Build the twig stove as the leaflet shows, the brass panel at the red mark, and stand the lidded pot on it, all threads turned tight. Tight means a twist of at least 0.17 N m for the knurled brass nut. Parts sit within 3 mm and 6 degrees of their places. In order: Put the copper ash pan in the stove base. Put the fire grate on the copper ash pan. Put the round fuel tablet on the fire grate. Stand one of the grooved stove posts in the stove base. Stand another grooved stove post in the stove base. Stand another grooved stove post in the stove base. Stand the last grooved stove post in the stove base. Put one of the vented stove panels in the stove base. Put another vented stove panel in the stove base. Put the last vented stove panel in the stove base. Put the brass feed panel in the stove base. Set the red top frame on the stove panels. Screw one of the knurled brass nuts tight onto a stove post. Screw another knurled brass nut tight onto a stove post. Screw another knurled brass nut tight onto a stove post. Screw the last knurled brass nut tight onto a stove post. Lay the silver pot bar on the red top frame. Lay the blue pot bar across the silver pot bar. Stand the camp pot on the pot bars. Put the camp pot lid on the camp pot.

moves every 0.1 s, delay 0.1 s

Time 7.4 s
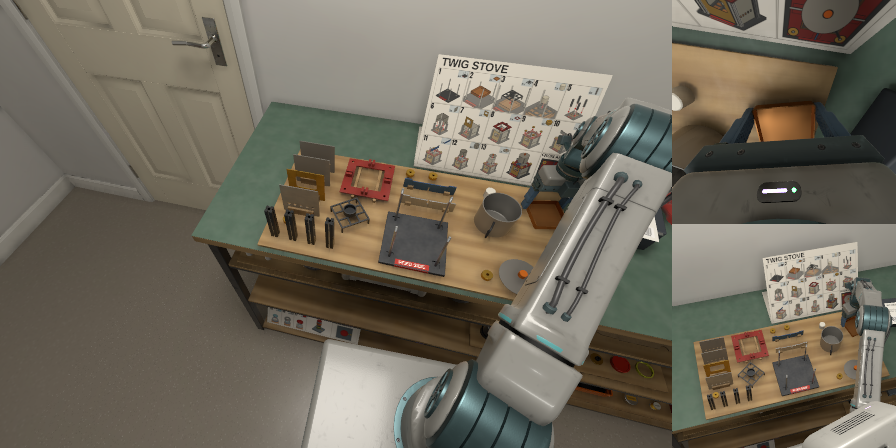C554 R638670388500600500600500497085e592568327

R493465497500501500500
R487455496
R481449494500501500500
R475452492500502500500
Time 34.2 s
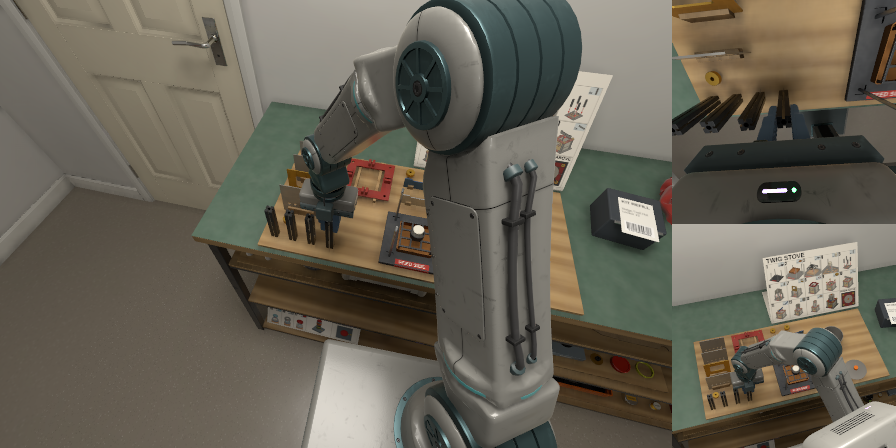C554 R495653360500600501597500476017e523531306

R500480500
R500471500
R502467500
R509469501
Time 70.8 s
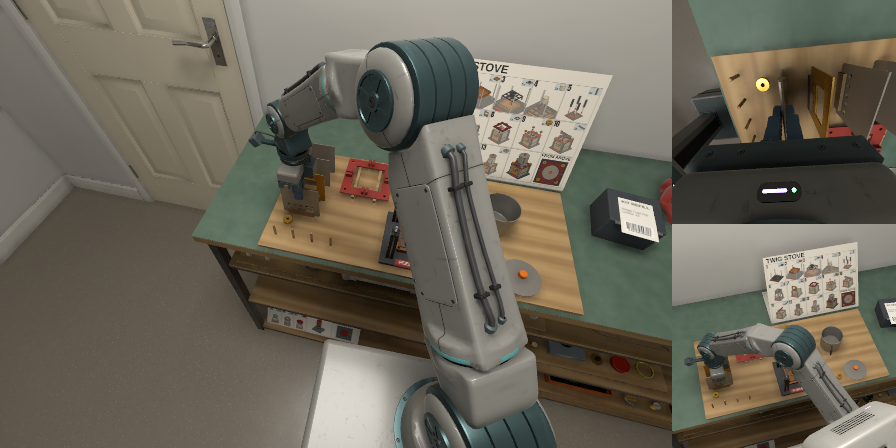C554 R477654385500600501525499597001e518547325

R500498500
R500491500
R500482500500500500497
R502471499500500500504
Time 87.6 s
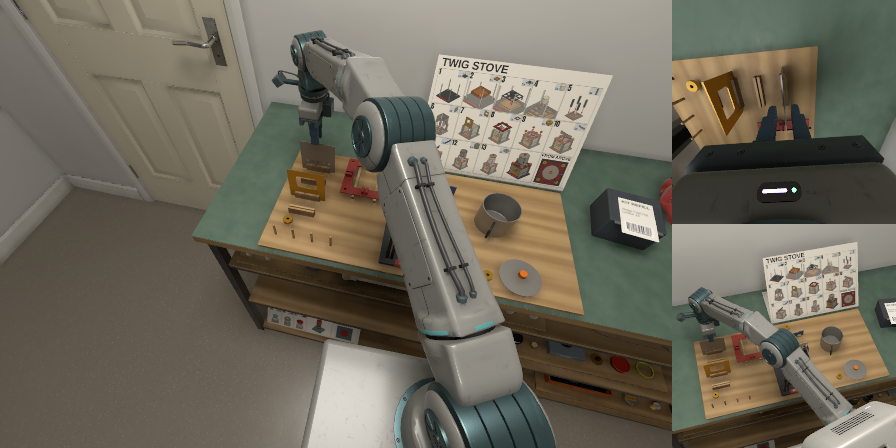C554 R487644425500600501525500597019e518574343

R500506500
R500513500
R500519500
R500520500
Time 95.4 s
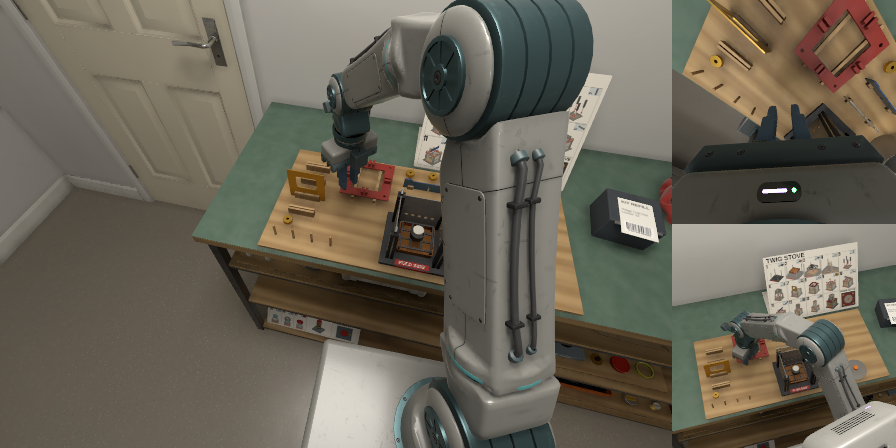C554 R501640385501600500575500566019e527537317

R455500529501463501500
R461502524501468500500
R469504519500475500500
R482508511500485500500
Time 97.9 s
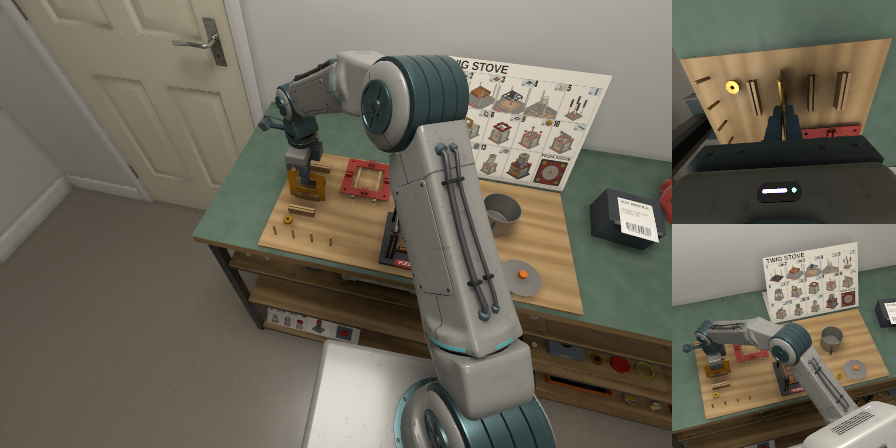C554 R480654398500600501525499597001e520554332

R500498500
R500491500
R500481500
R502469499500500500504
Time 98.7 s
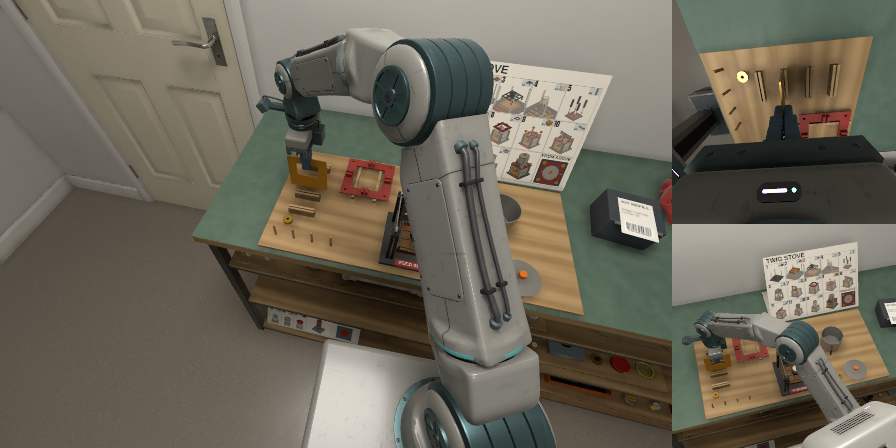C554 R485638395500600501525499597001e526543322

R539476469
R540476469
R540476469499500500500
R540476468
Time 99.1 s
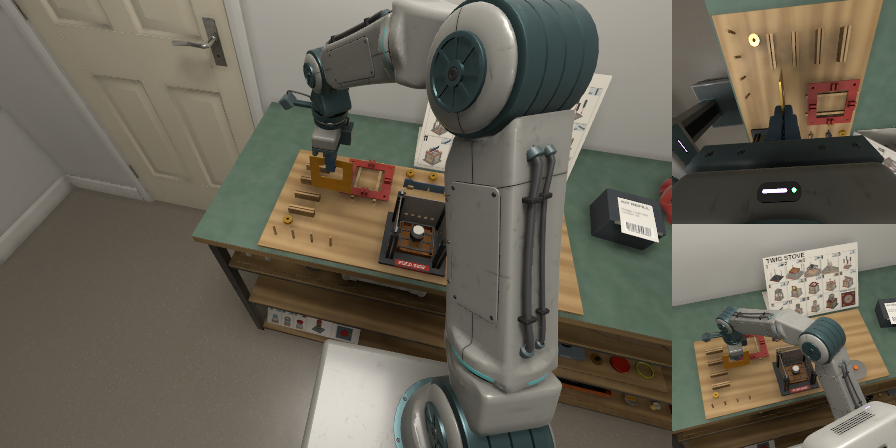C554 R501628382500600501525499597001e535530308

R540477468
R541478468
R541480468
R542483467
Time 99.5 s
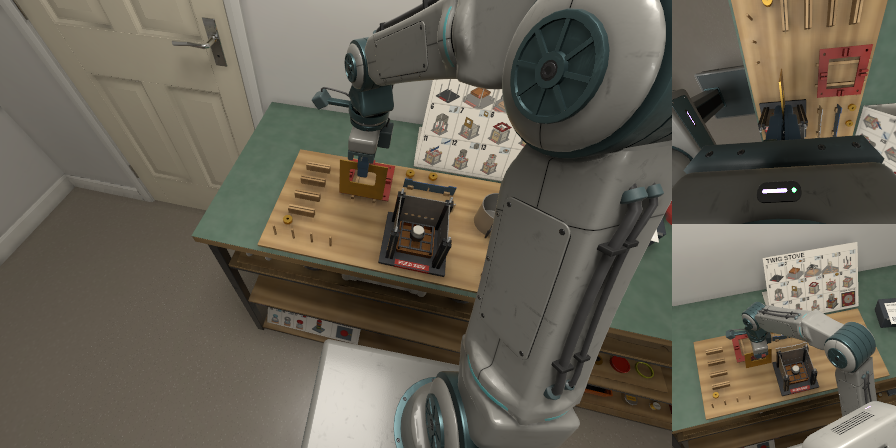C554 R517619368500600501525499597001e541521290

R543487467
R543491467
R542496468
R534505473
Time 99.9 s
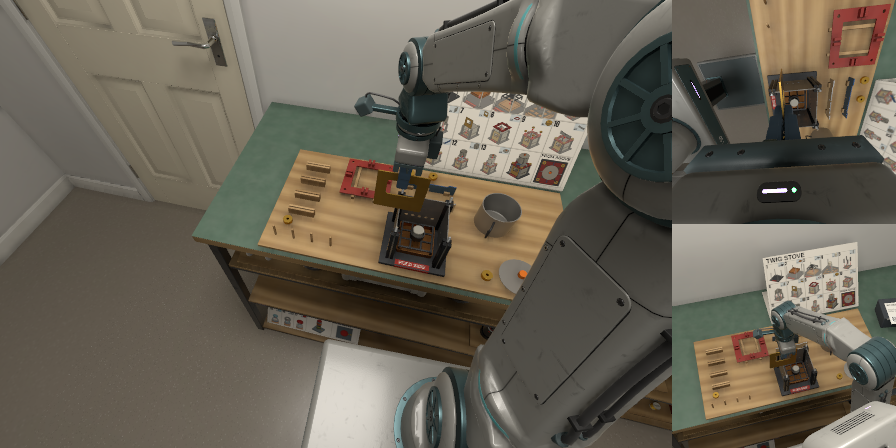C554 R535615354500600501524499597001e542517274

R526513480
R514516489
R506513496
R501508499
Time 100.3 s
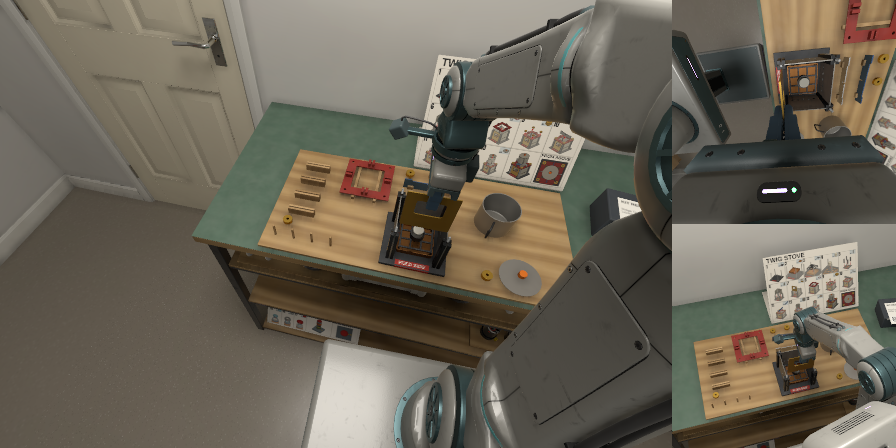C554 R544620347500600500524500597001e542517271

hold
hold
hold
R500503500
R500508500
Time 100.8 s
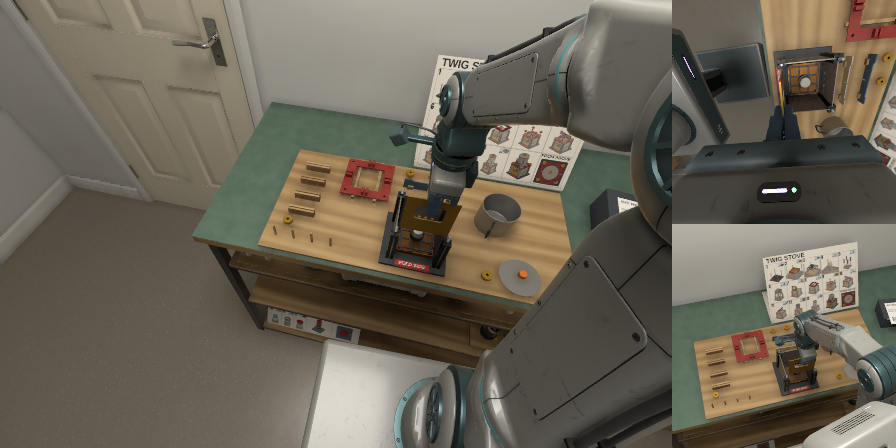C554 R544621347500600500524499597001e543517272

R500511500
R500510500
R500509499
R500508500
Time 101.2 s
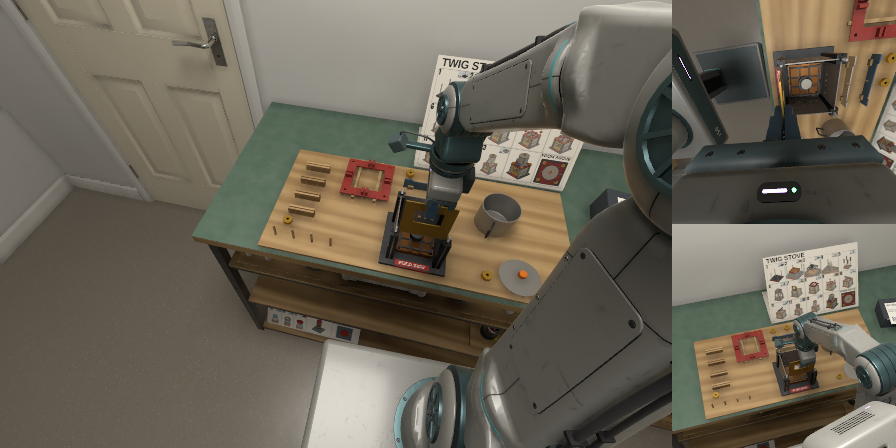C554 R544626347500600500524500597001e543517275

R500511500
R500516500
R500524500
R500531500
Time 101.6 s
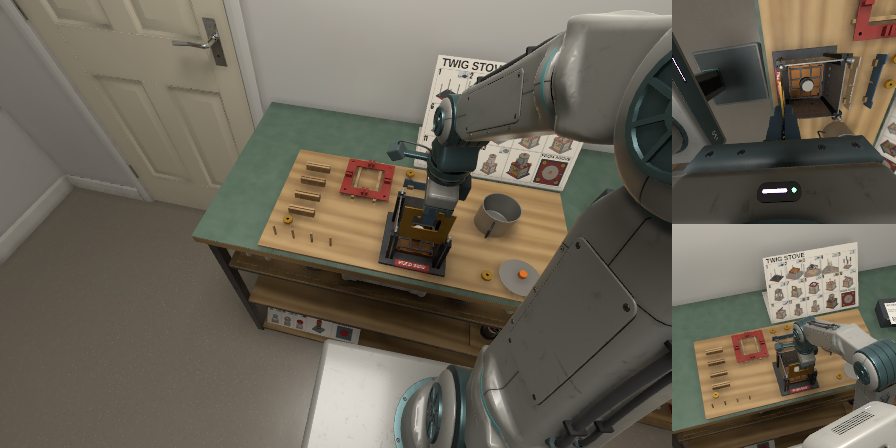C554 R544631347500600500524500597001e544518279

R500534500
R500533499
R500528500
R500522500
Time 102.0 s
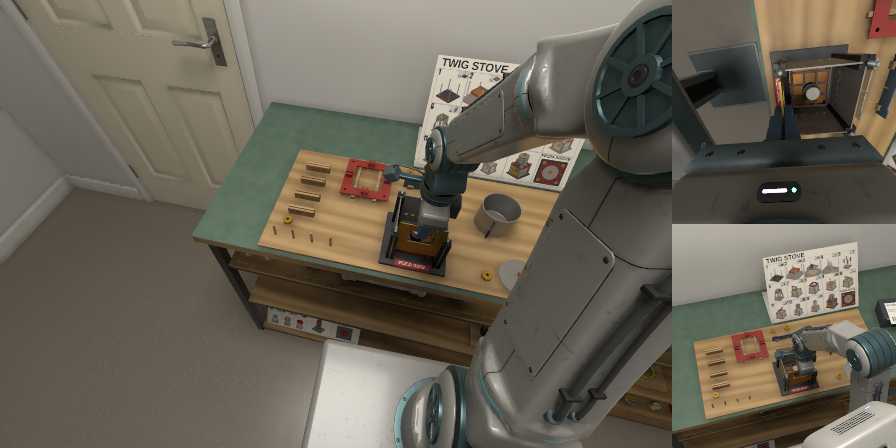C554 R544646347500600500524500597001e547521290

R500515500
R501510499
R501505500
hold
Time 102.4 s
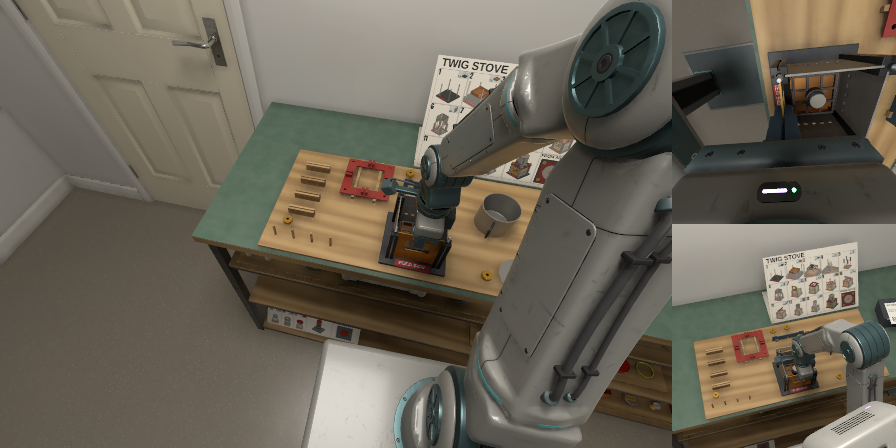C554 R544652347500600500524499597001e547523294

hold
R500501500500500500512
hold
hold
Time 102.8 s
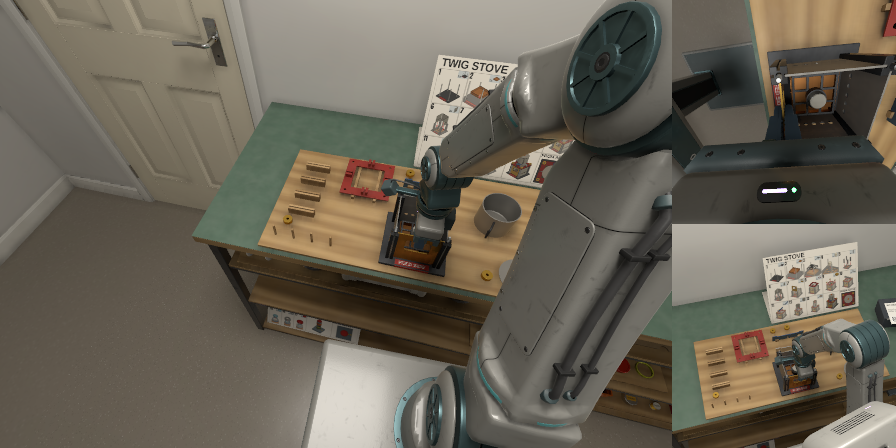C554 R544652347500600500524500597013e547523295

hold
R500494499
R500484500
R499476501500500500530
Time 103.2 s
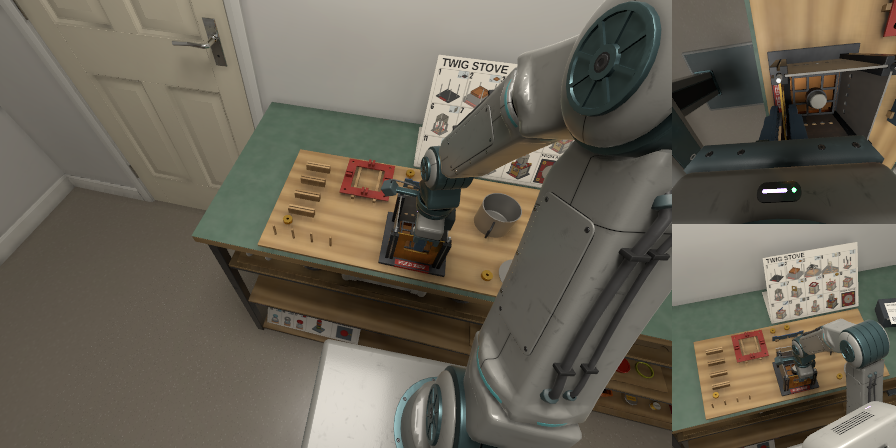C554 R544650347500600500524500597013e547522292

R499471503
R494473513
R487478527
R480487540500500500500
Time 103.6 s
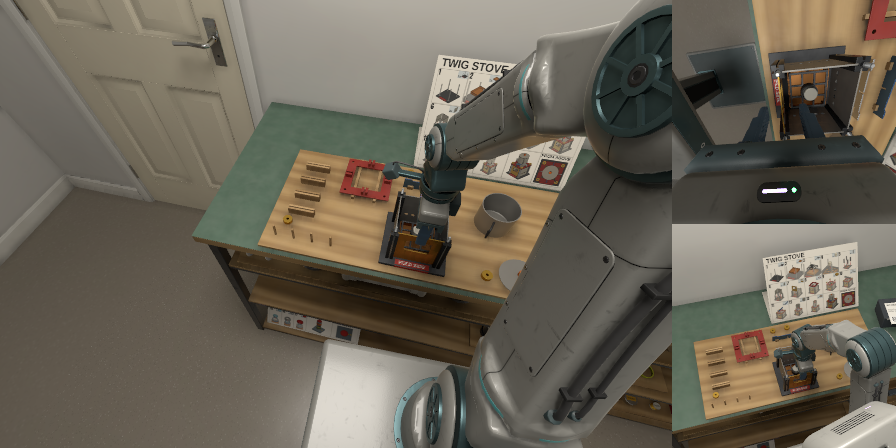C554 R543639351500600501524499597043e545521288

R477494547
R476500550
R475506551
R476515548
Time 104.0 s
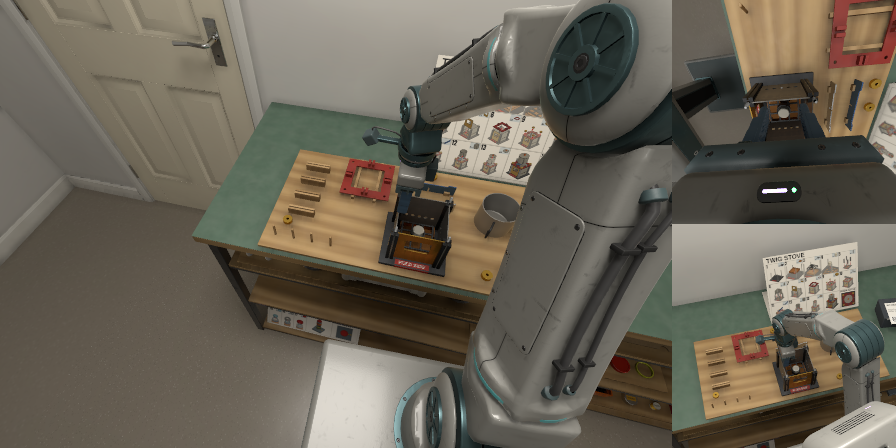C554 R533637370500600500524500597043e544527303

R478524544
R481531541
R481536539
R483536535
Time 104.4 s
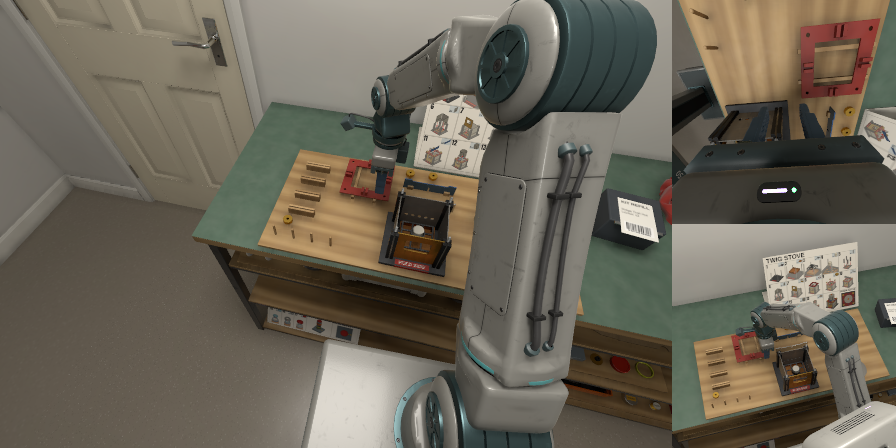C554 R524647389500600500525500597043e541540322

R486533528
R491527519
R496520510
R499512503
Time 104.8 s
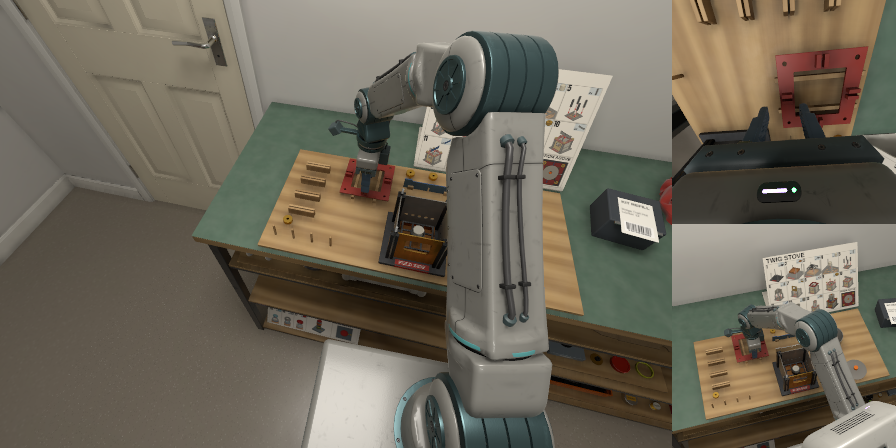C554 R519660399500600500525500597043e538550331

R500505501
hold
hold
hold
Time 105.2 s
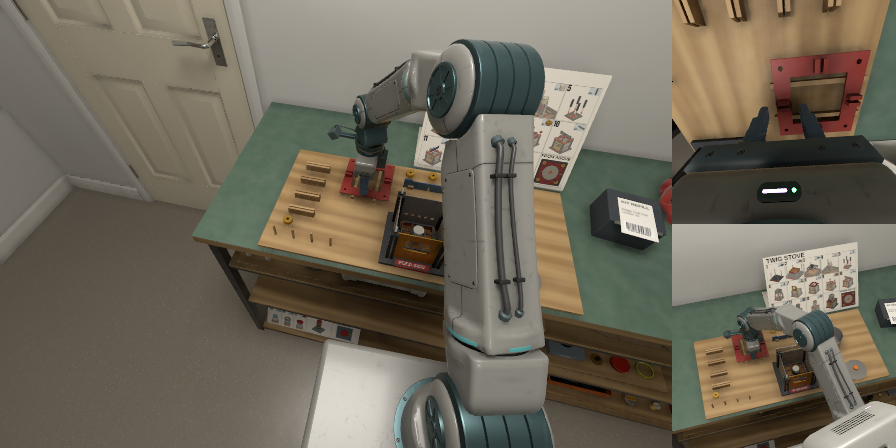C554 R519662400500600500525500597043e538551332

R501509499
R501518499
R500521500
R500517500
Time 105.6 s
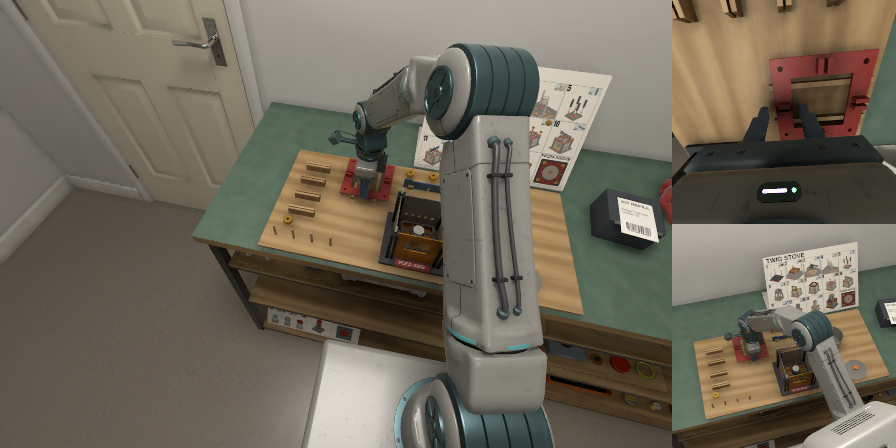C554 R519668400500600500525500597043e538554334

R500511500
R500507500
hold
hold
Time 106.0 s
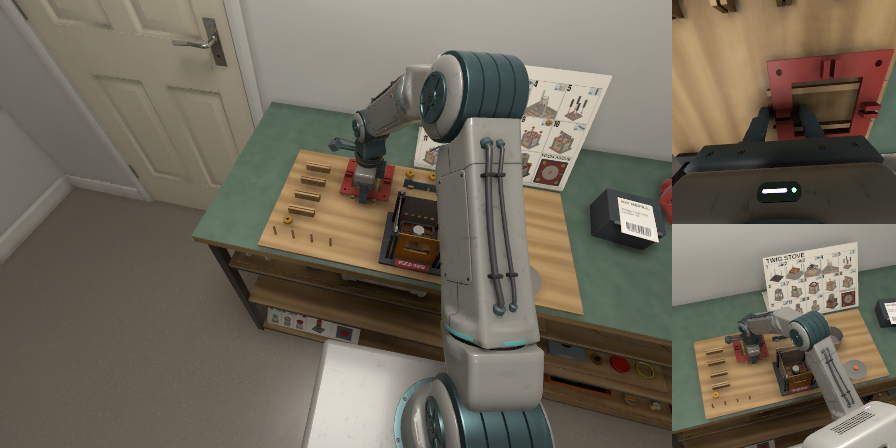C554 R519671400500600500525500597043e537556336

R500499500500500500493
hold
R500500500
R500500499500500500493
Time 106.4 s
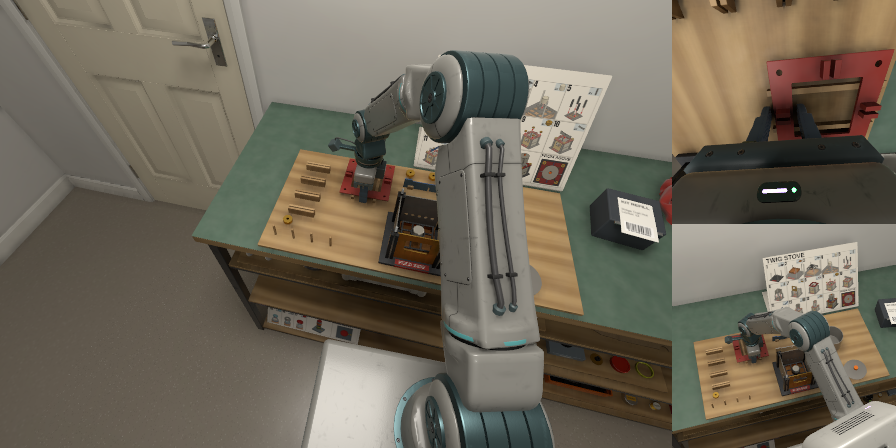C554 R519671400500600500525500597036e537556336

hold
R500500500500500500493
hold
R500500500500500500493
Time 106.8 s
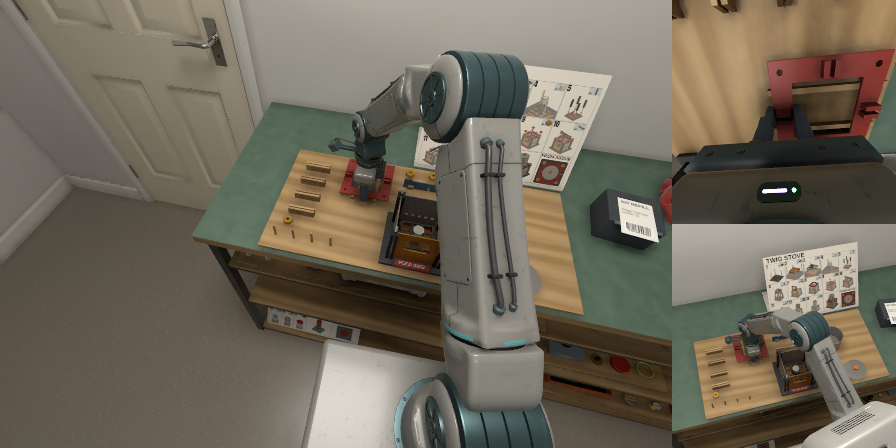C554 R519671400500600500525500597025e537556336

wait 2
R500498500500500500504
R500490500e497494495
R501478499
R504462493
R508451485
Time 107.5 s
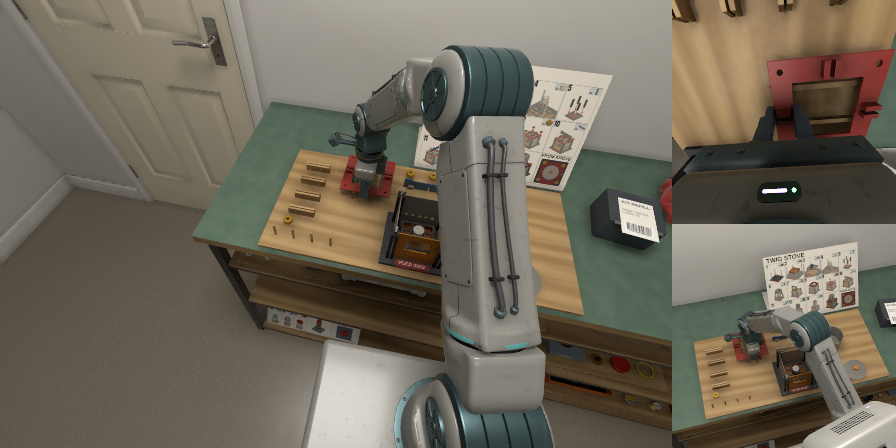C554 R520663398500600500525500597025e538550331

R510445481
R509447480
R510456480
R512466477
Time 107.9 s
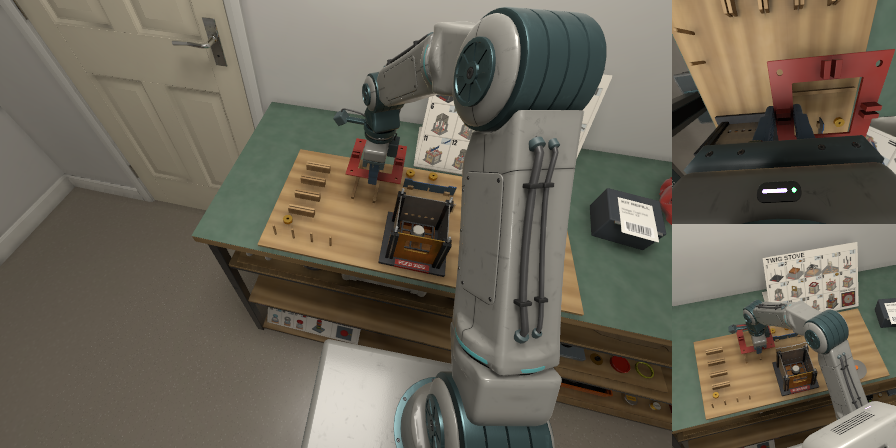C554 R524642390500600500525500597025e541537318

R516480467
R521491457
R524496451
R526497449
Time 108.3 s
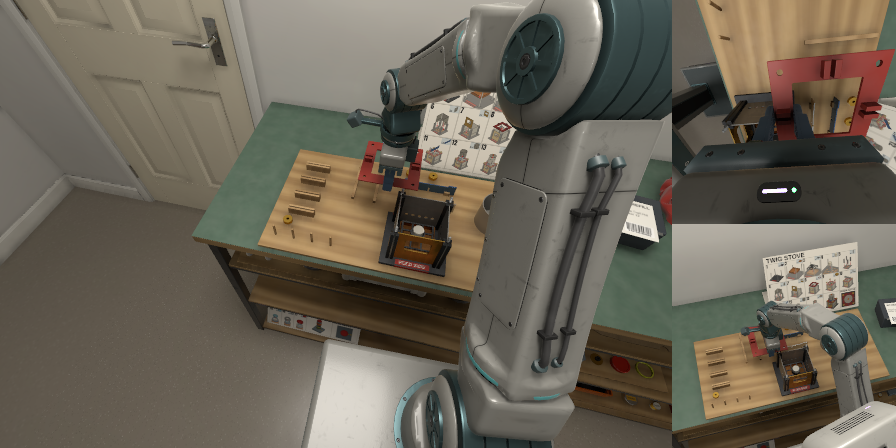C554 R531637374500600500524500597025e544527303

R526497448
R525497449
R521498456
R517501465
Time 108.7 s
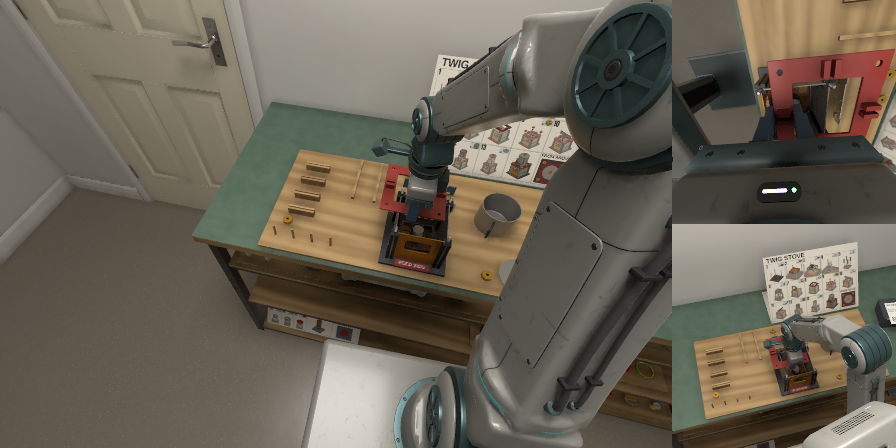C554 R541636353500600500524500597025e545520287

R511506479
R505510490
R501508497
hold
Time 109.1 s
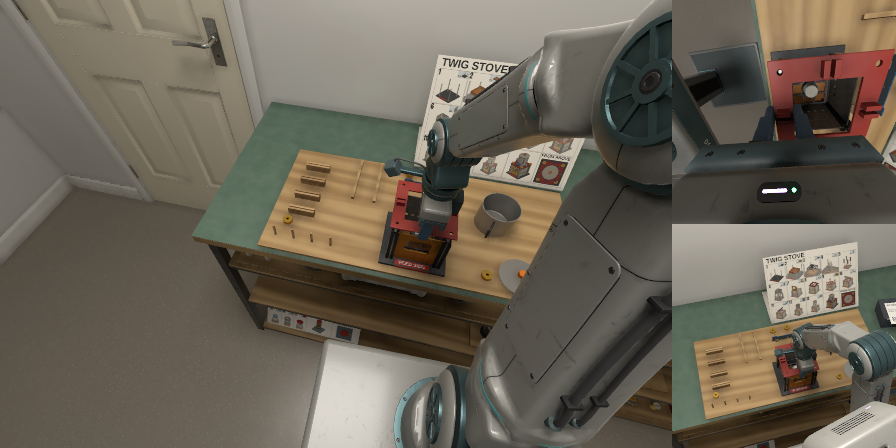C554 R544640347500600500524500597025e546520284

R500498500501500500500
hold
R500500500
R501503500
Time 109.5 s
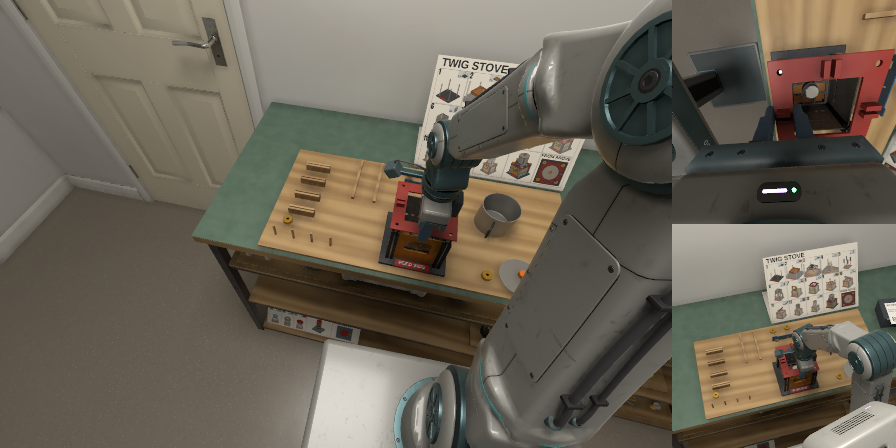C554 R544640347500600500524500597025e546520284

R501507500
R501509501
R500510500
R500510500
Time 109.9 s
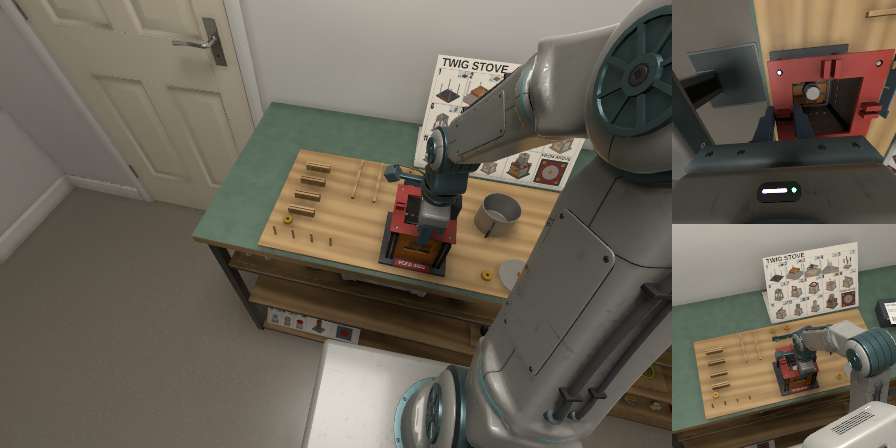C554 R544644347500600500525500597025e546521287

R500509500
R500505500
hold
R500500500501500500500
